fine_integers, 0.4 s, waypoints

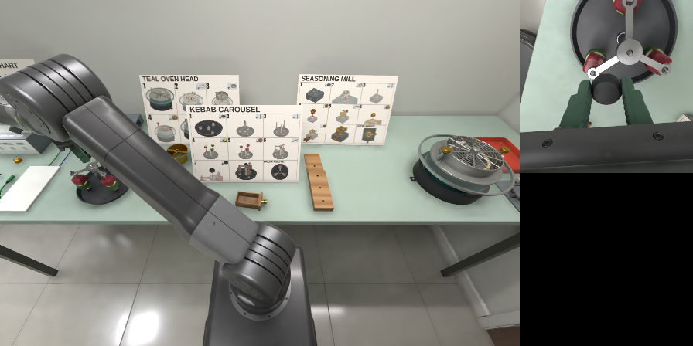R 425 582 1051, -1 0 -100, 86 50 -1, 31. Base. Head 0 50. Camera -92 3 1577, 64 0 -77, 0 -100 0
42546,58228,105073,-15637,-27200,98,3076,0,0,0,-12,8728

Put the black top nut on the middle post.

43944,62448,102453,-15625,-27196,-1,2489,-5,-11,-2,-16,8727
